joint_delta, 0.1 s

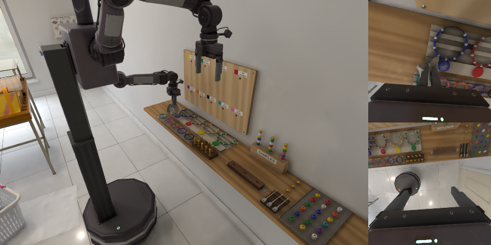R joints 4 139 -12 100 -74 47 100, 371 -507 521, 0 0 -100, 0 -100 0, 110. L joints 25 -6 -13 63 9 -87 12, 573 108 97, 3 0 -100, 11 -99 1, 6. Torso joints 881. Base. Camera -167 -1146 793, 47 72 -51, 83 -56 -2

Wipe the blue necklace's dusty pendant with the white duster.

R501500501501499500501500 L519468467442495517504499
